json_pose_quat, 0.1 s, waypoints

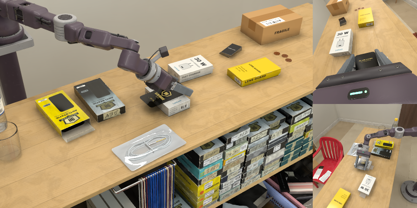R 659 397 40, -1 77 -64, 100 1 -1, 72. Camera 1616 -320 867, -67 43 -60, 55 84 -1
{"arm": {"position": [0.659, 0.397, 0.040], "rotation": [0.303, -0.639, -0.642, -0.297], "gripper": 0.072}}

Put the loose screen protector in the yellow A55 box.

{"arm": {"position": [0.659, 0.397, 0.050], "rotation": [0.299, -0.638, -0.643, -0.299], "gripper": 0.063}}
